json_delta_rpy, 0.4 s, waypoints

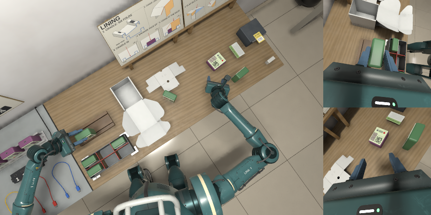R 528 -488 162, 60 -33 -73, -49 -87 -1, 64. L 454 240 235, 17 -66 -73, -97 -26 1, 37. Base. Camera 324 -120 1267, 14 -4 -99, -31 -95 0

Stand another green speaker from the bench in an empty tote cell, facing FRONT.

{"right": {"position": {"x": 0.1, "y": -121.0, "z": -1.5}, "rotation": {"roll": -0.2, "pitch": 0.1, "yaw": -25.8}}, "left": {"position": {"x": -0.1, "y": 0.1, "z": 0.6}, "grip": 0.01}, "base": {"forward": 0.0, "left": -0.1, "turn_left": 0.0}}
